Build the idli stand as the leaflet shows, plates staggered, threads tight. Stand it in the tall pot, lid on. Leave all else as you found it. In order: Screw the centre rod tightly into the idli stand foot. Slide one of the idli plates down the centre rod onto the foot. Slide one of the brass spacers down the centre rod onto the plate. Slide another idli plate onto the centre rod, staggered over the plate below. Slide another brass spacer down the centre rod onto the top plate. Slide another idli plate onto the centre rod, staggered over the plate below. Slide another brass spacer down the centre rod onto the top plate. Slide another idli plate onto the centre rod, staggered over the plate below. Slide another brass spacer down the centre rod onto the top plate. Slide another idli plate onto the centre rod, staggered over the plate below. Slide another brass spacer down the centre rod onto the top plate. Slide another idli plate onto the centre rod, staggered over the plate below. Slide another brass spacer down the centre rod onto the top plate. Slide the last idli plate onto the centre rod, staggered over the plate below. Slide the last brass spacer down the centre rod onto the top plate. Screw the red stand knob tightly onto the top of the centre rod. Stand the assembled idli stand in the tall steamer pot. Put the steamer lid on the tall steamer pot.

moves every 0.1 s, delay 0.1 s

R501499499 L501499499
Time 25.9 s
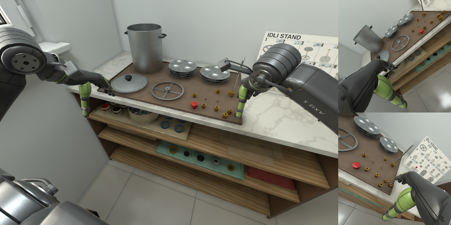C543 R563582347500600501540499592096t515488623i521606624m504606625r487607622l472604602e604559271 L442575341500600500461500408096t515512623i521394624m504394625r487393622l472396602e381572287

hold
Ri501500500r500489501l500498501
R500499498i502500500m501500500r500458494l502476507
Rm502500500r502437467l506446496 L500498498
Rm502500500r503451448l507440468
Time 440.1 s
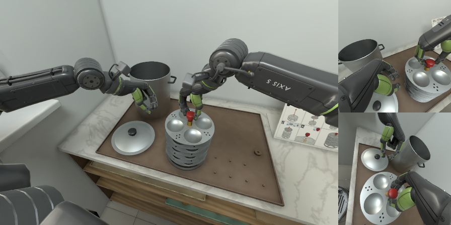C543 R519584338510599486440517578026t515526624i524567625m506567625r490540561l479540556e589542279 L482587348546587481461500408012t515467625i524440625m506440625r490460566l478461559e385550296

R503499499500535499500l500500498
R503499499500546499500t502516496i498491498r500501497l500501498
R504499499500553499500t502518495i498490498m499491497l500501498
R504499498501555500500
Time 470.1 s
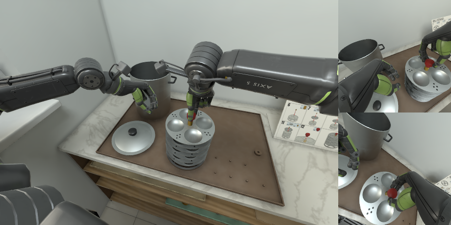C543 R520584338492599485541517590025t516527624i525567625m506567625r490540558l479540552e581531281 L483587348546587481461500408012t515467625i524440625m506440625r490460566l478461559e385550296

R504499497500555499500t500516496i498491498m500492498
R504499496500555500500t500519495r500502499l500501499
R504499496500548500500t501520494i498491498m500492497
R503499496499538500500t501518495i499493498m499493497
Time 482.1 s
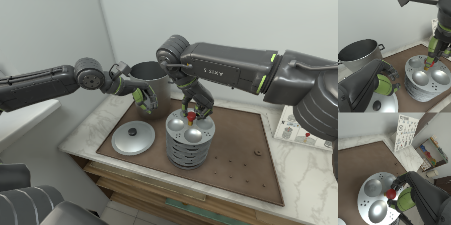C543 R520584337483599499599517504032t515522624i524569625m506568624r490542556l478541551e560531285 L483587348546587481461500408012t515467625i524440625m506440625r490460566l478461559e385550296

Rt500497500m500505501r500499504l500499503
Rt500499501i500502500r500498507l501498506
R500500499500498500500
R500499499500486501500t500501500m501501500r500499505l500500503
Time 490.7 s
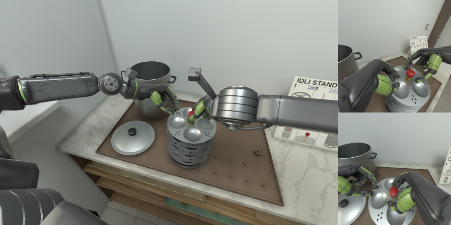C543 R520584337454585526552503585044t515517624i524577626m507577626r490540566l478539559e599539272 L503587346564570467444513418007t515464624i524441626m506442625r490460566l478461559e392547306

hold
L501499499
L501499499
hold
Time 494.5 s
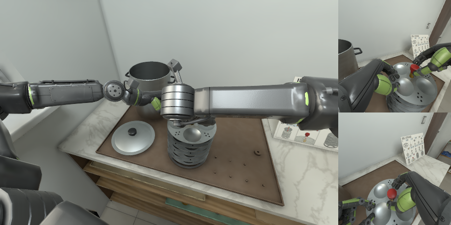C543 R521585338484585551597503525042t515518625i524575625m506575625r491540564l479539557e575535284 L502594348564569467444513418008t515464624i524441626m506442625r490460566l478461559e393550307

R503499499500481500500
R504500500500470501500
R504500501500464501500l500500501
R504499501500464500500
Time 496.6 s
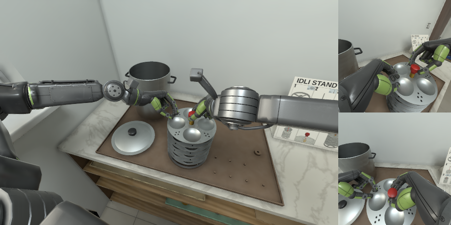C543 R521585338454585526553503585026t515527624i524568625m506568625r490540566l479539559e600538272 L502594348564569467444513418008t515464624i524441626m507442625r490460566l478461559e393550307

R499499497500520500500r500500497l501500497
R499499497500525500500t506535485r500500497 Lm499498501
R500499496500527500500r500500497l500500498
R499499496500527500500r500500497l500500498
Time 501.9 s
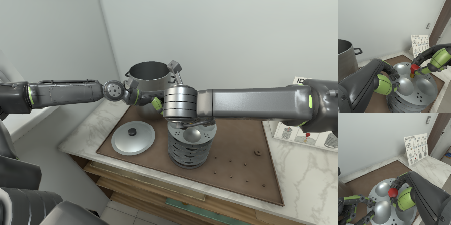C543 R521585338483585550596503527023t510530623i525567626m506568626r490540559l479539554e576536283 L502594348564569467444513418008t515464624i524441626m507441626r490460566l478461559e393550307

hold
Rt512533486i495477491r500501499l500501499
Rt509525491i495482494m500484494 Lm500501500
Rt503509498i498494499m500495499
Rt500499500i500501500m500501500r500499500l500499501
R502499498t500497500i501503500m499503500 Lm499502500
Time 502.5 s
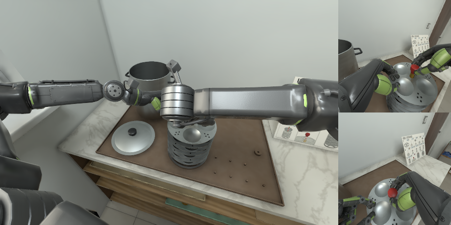C543 R521585338484585550597503526024t511529623i526567626m506568626r490541557l478541552e575536284 L502594348564569467444513418008t515464624i524441626m506441625r490460566l478461559e393550307

Rt500496499i500505499m500505499
Rt502490500i499510499m500509499r500500502l501499502
Rt503492501i498506500m500505500r500501505l501498503 Lm500501500
Rt503495501r500500505l501500505
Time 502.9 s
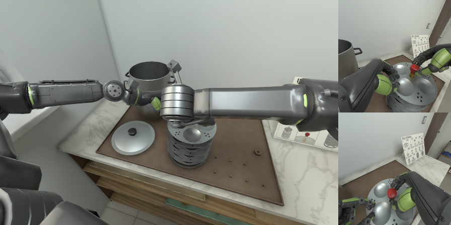C543 R521585338484585550597503525036t511523623i526573626m506574625r490540558l478540553e575536284 L502594348564569467444513418008t515464624i524441626m506442625r490460566l478461559e393550307

Rt502499501i499499500m500499500l500500504
Rr500500502
R501499499500499500500r500500502l500500502
R501499499500493500500
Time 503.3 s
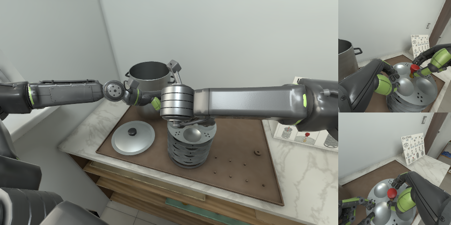C543 R521585338484585550597503525043t514518624i524576626m506576625r491540563l479539558e574536284 L502594348564569467444513418007t515464624i524441626m506442625r490460566l478461559e393550307

R502499499500484500500r499500502 Lm499500500
R504499500500472501500
R504499501500464501500i499500500
R504499500500464501500r500500501
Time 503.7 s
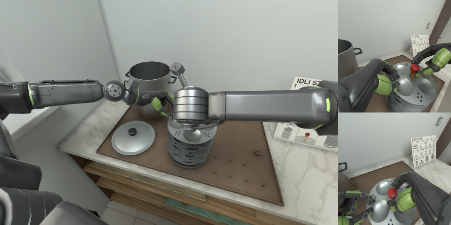C543 R521585338473585545588503548042t514518624i524576626m506575625r490540565l479539559e584536281 L502594348564569467444513418008t515464624i524441626m506441625r490460566l478461559e394550307

R503499500500468501500 Lm501500500
R501499501500477500500
R500499500501487500500
R500499499501494501500
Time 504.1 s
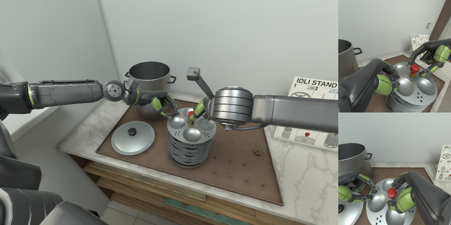C543 R521585338455585528557503582042t514518624i523576626m506575625r490540566l479539559e598538273 L502594348564569467444513418008t515464624i524441626m507442624r490460566l478461559e393550307

Lm499500501
hold
hold
R501499499499501500500t501505500i500494500m500495500
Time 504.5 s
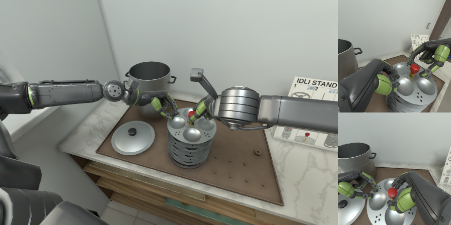C543 R521585338453585526552503585042t514518624i523576626m506575625r490540566l479539559e600539272 L502594348564569467444513418008t515464624i524441626m506441625r490460566l478461559e393550307

hold
Rt500505500i500494500m500495500
Rt500504500i500494500m500495500
Rt500504500i500499500m500495500
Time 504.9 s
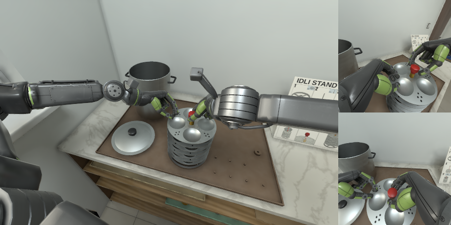C543 R521585338454585525553504585032t515523624i523570626m506570625r490540566l479539559e600539272 L502594348564569467444513418008t515464624i524441626m506442625r490460566l478461559e393550307

Rt500504500m500498500
Rt500504500m500501500 Lm499500501
R500499498500501500500t500507498i500493498m500495498
R500499498500509499500t502521493i499485496m500487495r500500497l500501498
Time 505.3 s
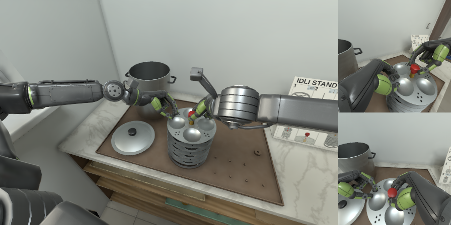C543 R521585338454585526553504585028t515527625i524570626m506569626r490540566l479539559e600539272 L502594348564569467444513418008t515464624i524441626m506442625r490460566l478461559e393550307

R499499497500519499500t504533486i497479493m500481492l501500497
R499498496500525500500r500500497l501501497e473490515 Lm500499501
R499498496501527500500t506533486i497480493m499481492r500500497l501501498
R499499497501527499500t508534485i497479493m498479491r500500497l501500498
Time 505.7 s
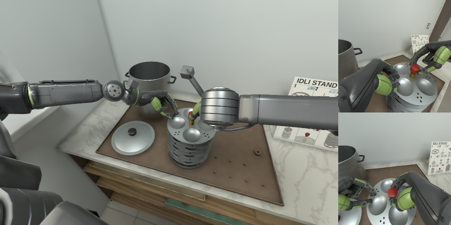C543 R521585338463585538575504566023t511530623i524568625m507568625r490540563l479540556e592536276 L502594348564569467444513418008t515464624i524441626m506441626r490460566l478461559e393550307

R499499497500527499500t510533486r500500497l500500498
R500499497500526499500t513532486i496478492r500501497l500500498 Lm500501500
R500500497500523499500
R500500499501515500500t515531486m500482492r500501497l500501498
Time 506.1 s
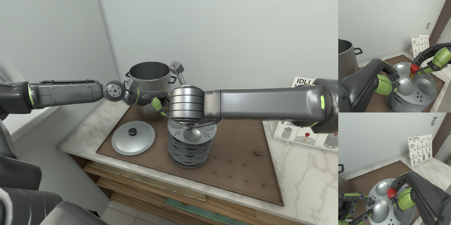C543 R521585337481585549594503533019t508532622i525567626m505565625r490541559l479540554e579535282 L502594348564569467444513418008t515464624i524441626m506441626r490460566l478461559e393550307

hold
Rt516531486i496477491m500484492r500501498l500501498
R501499501 Lm500501500
Rt513524491i496482494m499488494
Rt505508498i498494498m500496498
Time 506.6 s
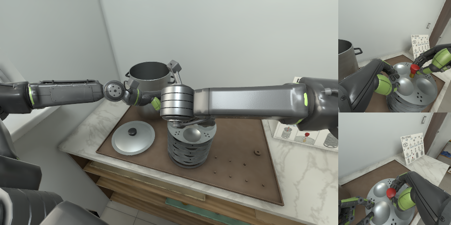C543 R521585337485585550597503525018t508532622i526568626m505564624r490542556l478541551e574535284 L502595349564569467444513418008t515464624i524441626m507441626r490460566l478461559e393550308

Rt500499500i499501500m500501500r500499501l500500501 Lm499501500
Rt500497500i500503500m501504500
R501499501500500500500t500496500i500505500m500505500
Rt505488502i499509500m500511501r500499504l500500502
Rt508487502i499505500m500508501l501498505 Lm500501500
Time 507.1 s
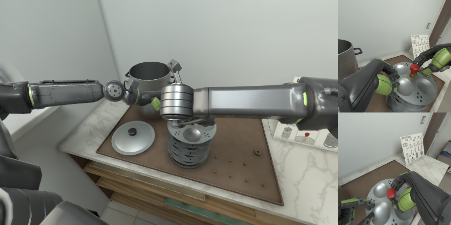C543 R521585338485585550597503524028t507527622i526572626m506569624r490541557l478541552e574535284 L502594348564569467444513418008t515464624i524441626m506442625r490460566l478461559e393550308

Rt507491502i499502500l501499503
Rt503498500r500501504l500500502
Rt501501500i499499500r500500504l500500502
Rr500500504
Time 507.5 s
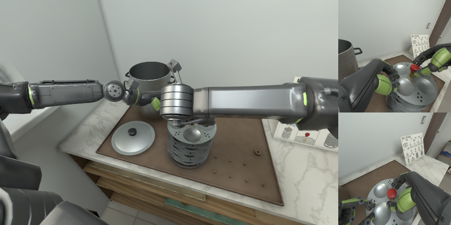C543 R521585338485585550597503524043t515517624i524576626m506575625r490541563l478540556e574535284 L502595348564569467444513418008t515464624i524441626m506442625r490460566l478461559e393550307

Rl500500502
R500500499500499500500
R501500499500492500500l500500501
R502499499500483500500l501499501
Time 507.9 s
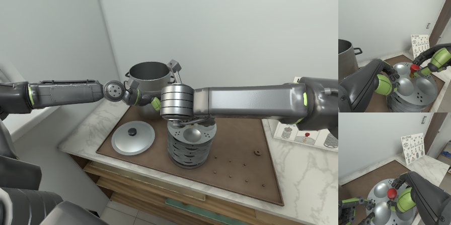C543 R521585338484585550596503526042t515518624i524575626m506575625r490540566l478540558e574535284 L502595348564569467444513418008t515464624i524441626m506442625r490460566l478461559e393550307

R504499500500473501500l501499501
R504499501500464501500
R504499500500463501500
R503499500500468501500 Lm499500500
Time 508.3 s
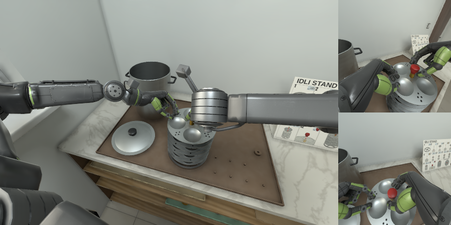C543 R522585338464585538576503565042t515518624i524575626m506575625r490540566l479539559e588535278 L502595348564569467444513418008t515464624i524441626m506442625r490460566l478461559e393550307

R501499500500478501500
R500498500500487500500
R500498500501494500500
Lm500500501
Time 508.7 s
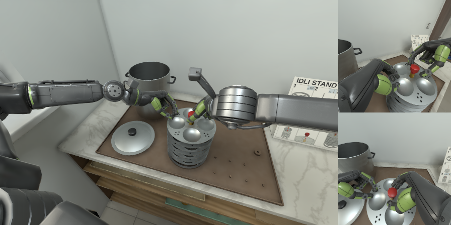C543 R521585338454585526553503585042t515518624i524575626m506575625r490540566l479539559e599538272 L502594348564569467444513418008t515464624i524441626m506442625r490460566l478461559e393550307

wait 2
R501500499t500505500i500494499m500495500
R500500499499500500500
Ri500494500m500495500
R500499499t500504500i500496500m500495500
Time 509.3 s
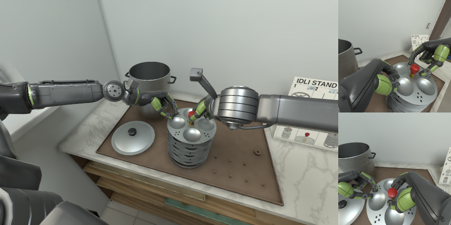C543 R521585338454585525553503585035t515521624i524571625m506571625r490540566l479539559e599538272 L502594348564569467444513418008t515464624i524441626m506442625r490460566l478461559e393550307

Ri500501500m500495500
Rt500504500m501500500
Rt500504500m500501500
R500499498500501500500t500504500 Lm500499501
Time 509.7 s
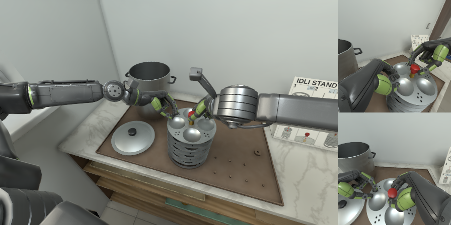C543 R521585338454585525553504585029t515525624i524570625m506569626r490540566l479539559e599538272 L502594348564569467444513418008t515464624i524441626m506442625r490460566l478461559e393550307

R500499498501510500500t500504499i500497500m500495499
R500499498501519500500t501513496i499492498m500490496r500500497l500500498
R499499497500524500500t502517495i499491498m500489496
R499499497500527500500t503520494i499491498m499488496r500500497l501500497
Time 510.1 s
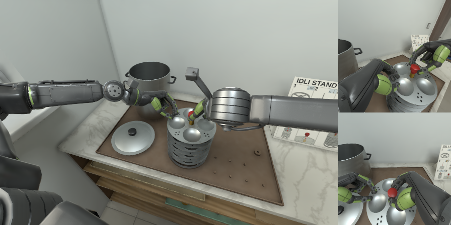C543 R521585338458585532564503576026t514528624i524569625m507569625r490540565l479539559e595537275 L502594348564569467444513418008t515464624i524441626m506442625r490460566l478461559e393550307

R498498497500528499500t505523492i498489497m499487495r500500497
R499499498500527499500t507526490i498487496m499485494l501501498
R499499498500526499500t510529488i498485495m499483493r500500497l500500498
R499499498500523500500t512532487i497483495m499482493l500500498
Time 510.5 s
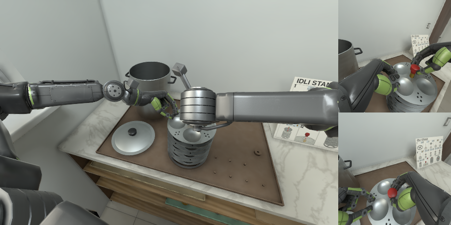C543 R521585338474585546589503545023t509530623i524568625m506567625r491540561l479540556e582535281 L502594348564569467444513418008t515464624i524441626m507441626r490460566l478461559e393550307

R500499500501514500500t512532486i497482494m500484493r499500497l500500498 Lm499501500
Rt514531487l500501498
Ri497481494r500501498l500501498
Rt516531486
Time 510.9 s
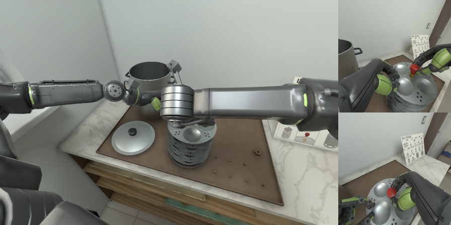C543 R521585338484585550597503525020t508532622i525568625m506565624r490540558l479540553e575536284 L502594348564569467444513418008t515464624i524441626m506441626r490460566l478461559e394550308

Rt512524491i497486496m499488495r500501499 Lm500501500
Rt504509498i498495499m500496499r499500500
R501499502t500499500i500501500m500501500r500499501l500500501
Rt500497500i500503500m500503500r500499501
Rt501496500i500505500m500505500
Rt505489501i499508500m500510500r500500503l500500502 Lm500501500
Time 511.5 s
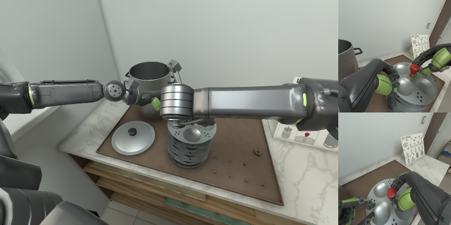C543 R521585338485585550597503524024t507529622i525570625m506567625r490540558l478541552e574536284 L502594349564569467444513418008t515464624i524441626m506441625r490460566l478461559e393550308

Rt508488502i499504500m500507501r500500504
Rt507491502r500499503l501497503
Rt503498501r500501504l501498503
Rt501501500r500501504l501499503
